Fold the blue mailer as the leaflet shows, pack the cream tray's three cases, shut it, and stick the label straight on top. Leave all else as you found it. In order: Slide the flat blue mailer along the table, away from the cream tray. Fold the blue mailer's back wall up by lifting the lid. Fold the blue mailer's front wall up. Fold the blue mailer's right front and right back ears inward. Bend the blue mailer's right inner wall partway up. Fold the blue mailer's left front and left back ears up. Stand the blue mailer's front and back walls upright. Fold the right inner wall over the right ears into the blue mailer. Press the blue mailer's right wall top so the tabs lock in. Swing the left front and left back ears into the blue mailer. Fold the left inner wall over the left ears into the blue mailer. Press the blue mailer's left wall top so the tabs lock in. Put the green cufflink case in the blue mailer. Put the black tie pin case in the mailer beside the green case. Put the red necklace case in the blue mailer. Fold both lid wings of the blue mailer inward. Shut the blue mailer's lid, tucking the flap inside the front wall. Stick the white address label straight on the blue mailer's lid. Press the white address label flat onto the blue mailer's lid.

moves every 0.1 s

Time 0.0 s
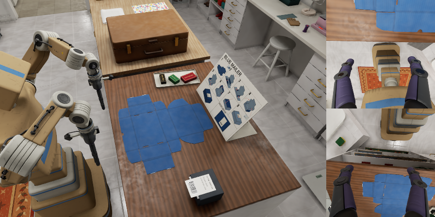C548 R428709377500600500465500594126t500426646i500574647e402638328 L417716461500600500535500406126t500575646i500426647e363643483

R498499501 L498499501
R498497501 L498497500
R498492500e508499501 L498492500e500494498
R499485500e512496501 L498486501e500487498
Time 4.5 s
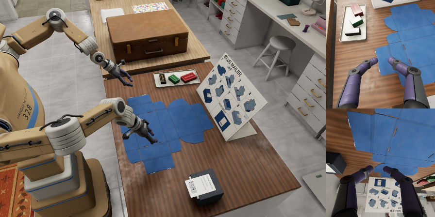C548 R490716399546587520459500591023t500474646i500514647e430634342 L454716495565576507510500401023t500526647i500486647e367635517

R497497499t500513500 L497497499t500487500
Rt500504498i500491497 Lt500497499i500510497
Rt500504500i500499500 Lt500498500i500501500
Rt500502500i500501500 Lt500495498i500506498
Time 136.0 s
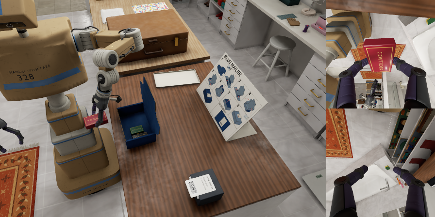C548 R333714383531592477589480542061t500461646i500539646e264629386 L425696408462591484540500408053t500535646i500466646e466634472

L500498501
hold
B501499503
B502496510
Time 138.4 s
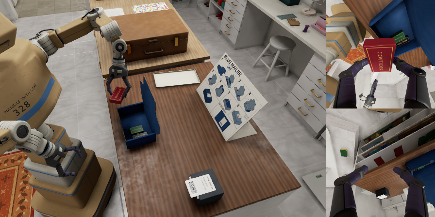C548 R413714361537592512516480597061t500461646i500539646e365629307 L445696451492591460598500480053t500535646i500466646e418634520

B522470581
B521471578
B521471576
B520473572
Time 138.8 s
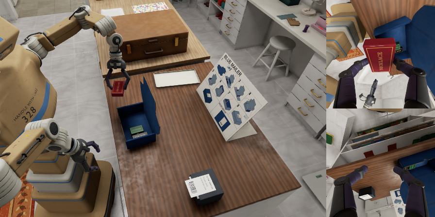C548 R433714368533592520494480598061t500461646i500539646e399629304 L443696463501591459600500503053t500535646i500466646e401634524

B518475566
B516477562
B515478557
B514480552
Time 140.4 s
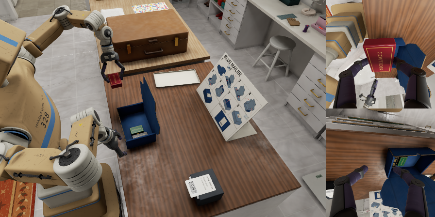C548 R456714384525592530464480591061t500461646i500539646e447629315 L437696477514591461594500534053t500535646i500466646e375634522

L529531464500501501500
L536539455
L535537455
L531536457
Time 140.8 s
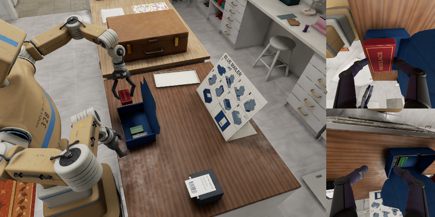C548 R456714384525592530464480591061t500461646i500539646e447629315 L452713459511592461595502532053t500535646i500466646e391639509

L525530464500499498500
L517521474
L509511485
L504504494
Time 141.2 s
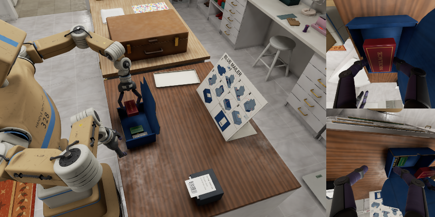C548 R456714384525592530464480591061t500461646i500539646e447629315 L459721449513591462594501533053t500535646i500466646e399645498

L500500499
hold
hold
hold
hold
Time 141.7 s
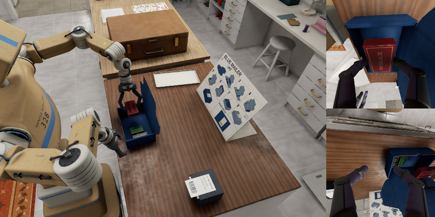C548 R456714384525592530464480591061t500461646i500539646e447629315 L459721449513591461594500533053t500535646i500466646e399646497

L497499501
hold
hold
L498498501
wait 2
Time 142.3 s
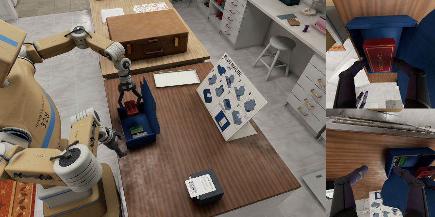C548 R456714384525592530464480591061t500461646i500539646e447629315 L459721450513591461594500533053t500535646i500466646e399646498

L499515501
L500532501
L499539501
L499536501
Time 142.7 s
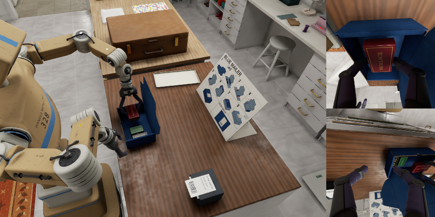C548 R456714384525592530464480591061t500461646i500539646e447629315 L459732450513591461594501533053t500535646i500466646e400653497

L498531501
L498524500
L498519500
L499514500t500491499i500513498
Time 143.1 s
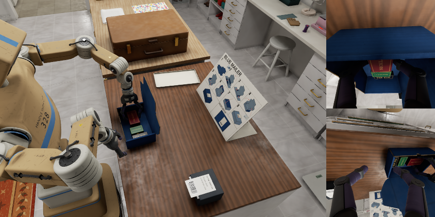C548 R456714384525592530464480591061t500461646i500539646e447629315 L459743450513591461594501533053t500535646i500466646e401660495

L498508500t500497500i500505500
Lt500501500i500499500
Lt500503500i500497500
Lt500505500i500495500
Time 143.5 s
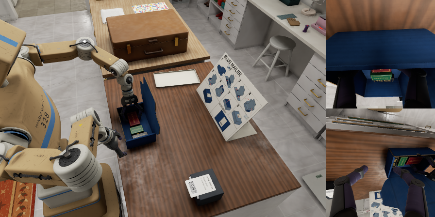C548 R456714384525592530464480591061t500461646i500539646e447629315 L459746450513591461594500533056t500537646i500464647e401661495

Lt500508500i500492500
Lt500505500i500494500
hold
Li500499500
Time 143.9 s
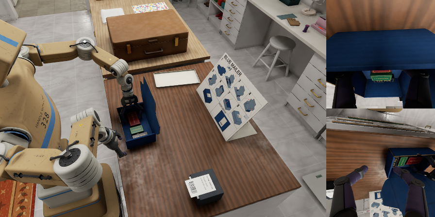C548 R456714384525592530464480591061t500461646i500539646e447629315 L459747450513591461594500533069t500543646i500457647e401661495

hold
hold
R519485508494484497500t500512500i500488500 L499482500
R538472516488467494500 L498464501
R546465520487460493500t500512500i500488500 L497451503501499500500
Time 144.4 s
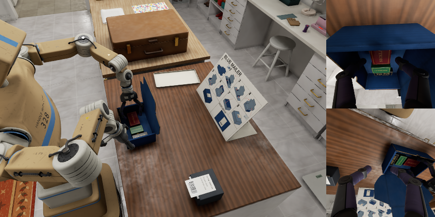C548 R466707388521594527438492578041t500471646i500529646e447627317 L459737450514591462594500533070t500543646i500457647e400657497

R546466521487459492500t500503499i500496499e497480533 L496444505502498500500t500494500i500506500
R546468522487458492500t500510497i500486496e495479545 L493437511505494499500t500488500i500512500
R544471524488459492500t500503499i500496499 L490434519507490498500t500488500i500512500e487455510
R538479526490461492500t500509498i500488497 L491433527509488499500t500488500i500512500
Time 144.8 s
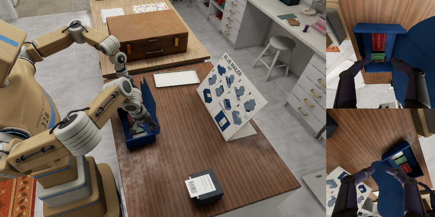C548 R486694398516596521405509528025t500479644i500520644e445619333 L457711456520594471590494543048t500532646i500468647e396641502

R533487527492464493500t500500501i500500501 L496435533511488500500t500499500i500502500e488451493
R524495522494472494500t500506499i500492499 L508449537511491501500t500495499i500507498e495456478
R515499516497480495500t500495502i500506503 L520464539510494502500t500495500i500505500e503467465
R508501509498489497500 L528480535509496500500t500495500i500505500e510485463
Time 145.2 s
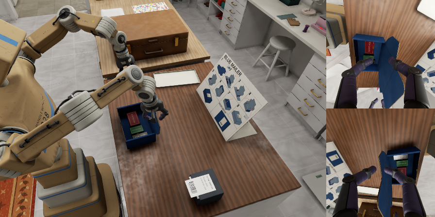C548 R495693407514597520402516491021t500480645i500518645e442620353 L462692473521597487584489552034t500525646i500474646e393623496

L527495527508498498500t500500501i500500501
R499499499500500499500 L519502518506500497500t500495499i500507498
L510502510t500499500i500501500
L503501504502500499500t500496499i500506499
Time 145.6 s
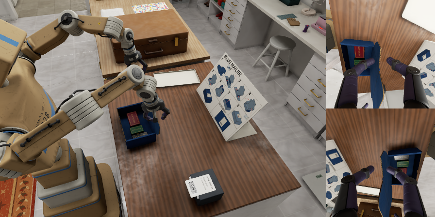C548 R495693407515597519402517489029t500477646i500522647e442620354 L470693480523597493584483552028t500523646i500478646e396623487

Lt500501500i500499501
hold
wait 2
Li500499500
R497499498 L497500498
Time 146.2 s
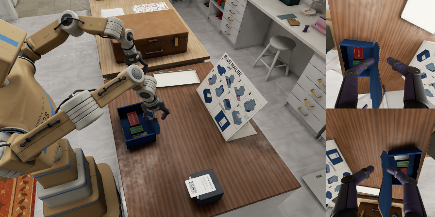C548 R495693407515597519402517490029t500477646i500522647e442620354 L470693480524597494584483552029t500523646i500478647e397623487

hold
L497500499
hold
hold
R497512499t500505500i500495500 L497512500t500496500i500505500
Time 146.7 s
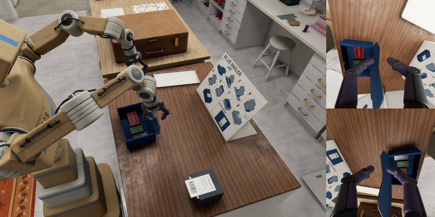C548 R495693407515597519402517490029t500477646i500522647e442620354 L470693480524597494584483552030t500523646i500477647e397624487

R496525499 L496525500
R496532499t500505500i500495500 L495532500t500496500i500505500
R496529500t500505500i500495500 L496529499t500496500i500505500
R496517499t500505500i500495500 L496517499t500496500i500505500
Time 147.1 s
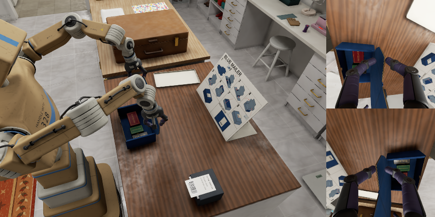C548 R494705407515597519402517490018t500483646i500517647e445625352 L469705480523597494584483552020t500518646i500482647e398629492

R497505499t500505500i500495500 Lt500496500i500505500
Rt500505500i500495500 Lt500496500i500505500
Rt500501500i500495500 Lt500496500i500505500
Rt500499500i500495500 L498499500t500496500i500505500
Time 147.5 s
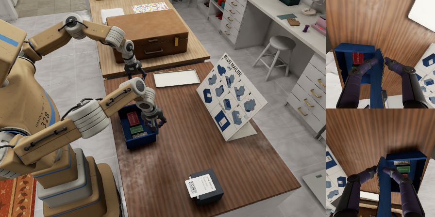C548 R494706407515597519402517490007t500487646i500511647e446626351 L469707480524597494584483552009t500513646i500488647e397630493

Ri500494500 Lt500496500i500505500
Ri500494500 Lt500496500i500505500
Rt500504499i500496498 Lt500501500i500501499
Rt500509497i500492495 L498499499t500497498i500506497
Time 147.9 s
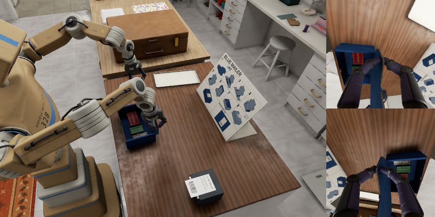C548 R494706407515597519402517490002t500486646i500506647e446626351 L469707480524597494584483552002t500511646i500492647e397630493

Rt500513496i500487493 Lt500493496i500511494
Rt500512495i500486492 Lt500489495i500515493
Rt500510496i500485493 Li500513494
Lt500491496
Li500513494
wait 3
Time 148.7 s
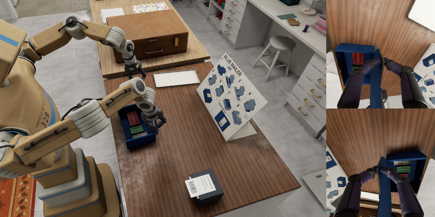C548 R494706407515597519402517490000t500490646i500505646e446626351 L469707480523597494584483552000t500509645i500494645e398630493

R497499499501502500500 L497498499499499499500
R492499498502509500500 L493499497498492499500
R487499498504517501500 L488499494497483499500
R483499499505523502500 L485499490495476498500
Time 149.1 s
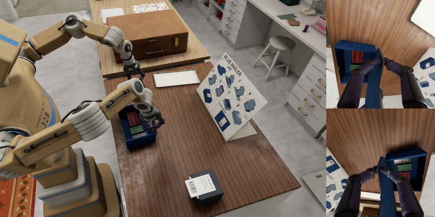C548 R492707406516597520401517499000t500490646i500505646e447626348 L467707479525597494579483559000t500509645i500494645e396630496

R481500501506527503500 L485499488493473498500
R479500504508532504500 L486500484491468499500
R479500507509535505500t500511495i500488494 L488500481489465499500
R479501510510537506500e502506501 L490500479488463498500e501504501
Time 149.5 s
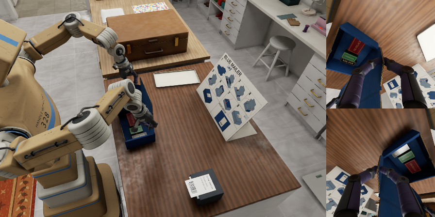C548 R484707407522595521412509547000t500489646i500504645e448627343 L461707474530595496541491591000t500510645i500495645e394633502

R481502511510537506500e501506505 L491501480489464498500t500490496i500511495e502499497
R482502511510534505500 L492502480489466498500e503502496
R484503511510530503500 L494503481490469497500e504506497
R485505509509524501500 L494505484492476495500
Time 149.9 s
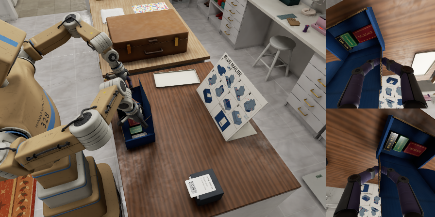C548 R478707411526594523441497580000t500490645i500504646e449629344 L459708467534594498498503600000t500509645i500495646e394633501

R485507506508518498500 L492507486495482494500
R484510502506512495500 L488510489498488492500
R483513499505507492500 L486513490501493491500
R483516497504504490500 L485515492502496490500
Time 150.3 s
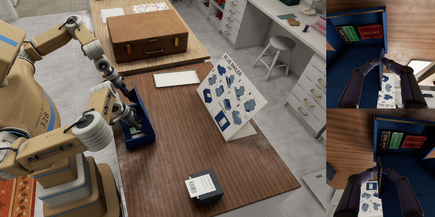C548 R472710412536590525461490592000t500491645i500505646e450632344 L455711462544590502475510596000t500509645i500494646e395636502

R484517496504502490500 L484517494503498490500e503506498
R486518495503500490500 L485517495503499490500e504501494
R488516496502500491500 L488516496504500491500e506502491
R490515496502501491500e498507517 L489515497504500492500e508505488
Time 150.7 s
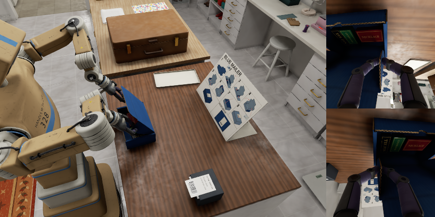C548 R466717411550581529462491592000t500491645i500505646e450636348 L450718460558581508474509596000t500509645i500494646e396637500

R491514497502501492500e496505519 L491514497503499492500e509504486
R492512497502500492500e495503519 L492511498503499493500e509504485
R494509498502500493500e495503518 L493509498503500494500e508504486
R495506498e495501514 L495506498502500496500e506504490
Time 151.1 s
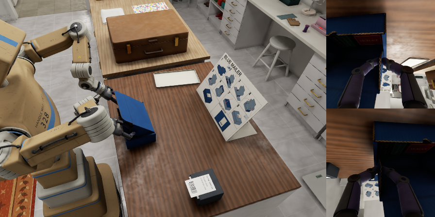C548 R464723410559574531462492592000t500491645i500505646e448637356 L447723459566574511474508596000t500509645i500494646e400639494

R497503499500500498500e496498509 L497503499e503503495
R498501499500500499500 L498501499500500499500
hold
hold
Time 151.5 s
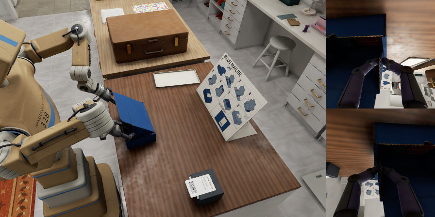C548 R464724409561573531462492592000t500491645i500505646e447636359 L446724459568573512475508596000t500509645i500494646e401639492

L498498499t500494497i500510495
L497498499500500501500t500498499i500503498
L494495498500501502500t500501500i500499500
Ri500486493 L490492497501501503500t500503500i500497500e497485499
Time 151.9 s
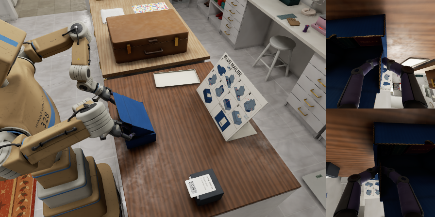C548 R464724409561573531462492592000t500491645i500505646e447636359 L445724459567574511475508597000t500510645i500493646e400639492

L486488497501503505500t500504500i500495500e494476497
L482486498501505507500t500517500i500480500
L482484506501512508500t500518501i500478500
L484483515502521510500t500514501e465498559
